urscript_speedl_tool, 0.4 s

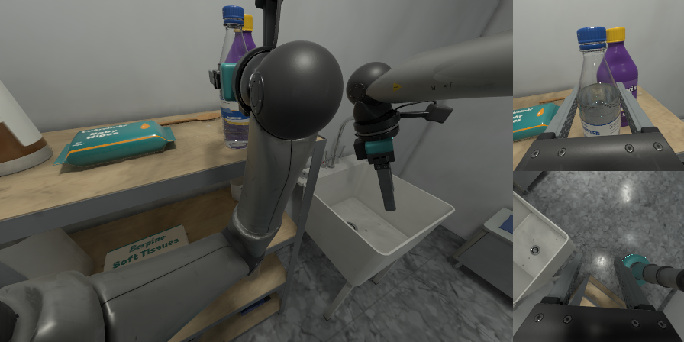R 282 255 275, 40 89 -23, -50 0 -86, 55. L -43 40 364, -32 4 95, 95 2 32, 60. Head 19 35. Camera 1495, 0 58 82, 100 0 0

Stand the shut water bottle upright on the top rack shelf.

speedl(in_tool([0.000, 0.000, 0.000, 0.00, 0.00, 0.00]), a=5) # right
rq_move(80) # right
speedl(in_tool([-0.009, -0.147, 0.114, 0.57, 0.00, -0.02]), a=5) # left
rq_move(93) # left
set_head([0.00, 0.00])
